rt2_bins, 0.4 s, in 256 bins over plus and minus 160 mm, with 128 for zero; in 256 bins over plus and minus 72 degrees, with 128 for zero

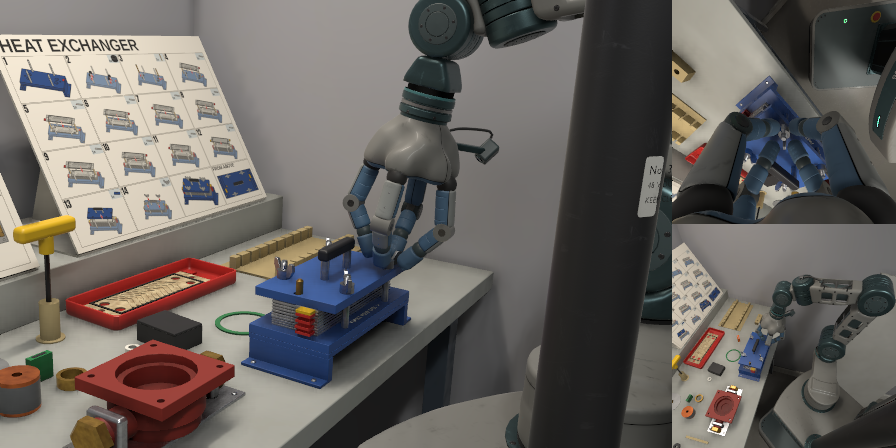R 379 26 108, 9 15 -98, -64 76 6, 22, tips 0 -21 157, 22 0 157, 0 20 157, -22 0 157. Base. Camera -356 491 369, 85 -45 -26, -46 -89 5

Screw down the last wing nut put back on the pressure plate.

0 128 128 128 129 130 118 237 128 130 126 124 128 126 128 123 126 132 128 126 128 128 128
